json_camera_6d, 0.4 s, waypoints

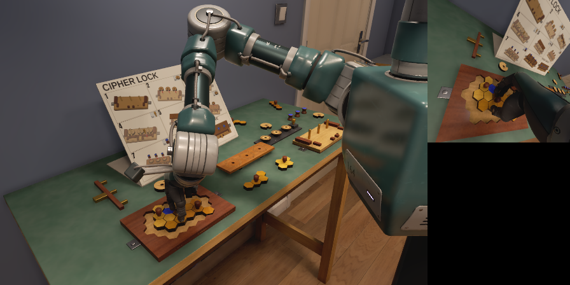R -80 152 671, 1 90 44, -35 -41 84, 28, tips 15 25 124, 24 68 126, 6 68 125, -10 40 66, -21 39 59. Base. Camera 461, -3 -90 -44
{"arm": {"position": [-0.080, 0.152, 0.671], "rotation": [-0.938, 0.164, -0.306, -0.347, -0.412, 0.843], "gripper": 0.028, "thumb": [0.015, 0.025, 0.124], "index": [0.024, 0.068, 0.126], "middle": [0.006, 0.068, 0.125], "ring": [-0.010, 0.040, 0.066], "little": [-0.021, 0.039, 0.059]}, "base": [0.000, 0.000, 0.000]}

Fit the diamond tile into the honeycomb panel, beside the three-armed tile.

{"arm": {"position": [-0.083, 0.098, 0.644], "rotation": [-0.937, 0.187, -0.296, -0.348, -0.391, 0.852], "gripper": 0.028, "thumb": [0.015, 0.025, 0.124], "index": [0.024, 0.068, 0.126], "middle": [0.006, 0.068, 0.125], "ring": [-0.010, 0.041, 0.065], "little": [-0.021, 0.039, 0.059]}, "base": [0.000, 0.000, 0.000]}
